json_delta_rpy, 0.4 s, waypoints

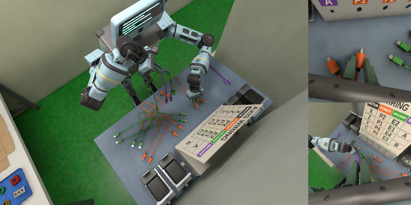R 434 -80 546, 40 47 -79, 77 -64 0, 5. L 551 142 46, 47 -19 -86, -37 -93 0, 19. Base. Camera 807 -381 1198, -37 23 -90, 64 76 -7

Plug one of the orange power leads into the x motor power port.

{"right": {"position": {"x": -0.1, "y": 0.1, "z": 0.3}, "rotation": {"roll": 0.0, "pitch": 0.0, "yaw": -0.2}, "grip": 0.00}, "left": {"position": {"x": 16.7, "y": 136.4, "z": 28.2}, "rotation": {"roll": 0.0, "pitch": 0.0, "yaw": 9.6}, "grip": 0.00}}
